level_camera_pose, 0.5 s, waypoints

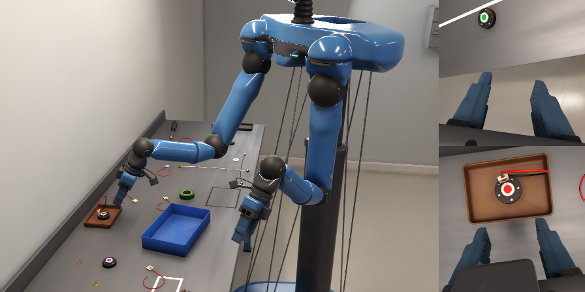R -365 817 1499, -44 90 4, 8 0 100, 55. L 64 757 1146, -41 86 -30, 46 48 75, 47. Base. Camera 907, 0 38 93, 100 0 0
R409704625456590504508500600055 L516689536459586470546548575047 B500500500

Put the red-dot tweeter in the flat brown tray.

R415696624456590504509500600055
